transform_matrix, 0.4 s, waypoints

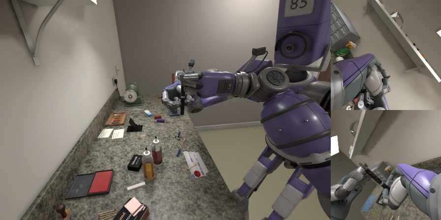R 553 -3 330, 1 97 -25, 100 0 3, 2, tips 18 34 106, 19 56 108, 7 46 63, -10 44 56. L 554 -22 420, 48 -88 4, -88 -48 -4, 0, tips 18 -36 106, 19 -54 108, 6 -45 63, -10 -42 56. Camera 746 355 503, -32 -85 -41, -93 37 -4
right matrix: -0.030 1.000 0.007 0.553 0.254 0.001 0.967 -0.003 0.967 0.031 -0.254 0.330; gripper: 0.002; thumb: 0.018 0.034 0.106; index: 0.019 0.056 0.108; middle: 0.007 0.046 0.063; ring: -0.010 0.044 0.056
left matrix: -0.053 -0.878 0.476 0.554 0.019 -0.478 -0.878 -0.022 0.998 -0.037 0.042 0.420; gripper: 0.000; thumb: 0.018 -0.036 0.106; index: 0.019 -0.054 0.108; middle: 0.006 -0.045 0.063; ring: -0.010 -0.042 0.056

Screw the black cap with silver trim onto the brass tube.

right matrix: -0.023 1.000 0.005 0.553 0.263 0.002 0.965 -0.004 0.965 0.023 -0.263 0.331; gripper: 0.000; thumb: 0.021 0.049 0.097; index: 0.022 0.041 0.098
left matrix: -0.042 -0.994 0.102 0.550 0.029 -0.103 -0.994 -0.020 0.999 -0.039 0.033 0.422; thumb: 0.019 -0.045 0.101; index: 0.021 -0.044 0.101; ring: -0.010 -0.041 0.057
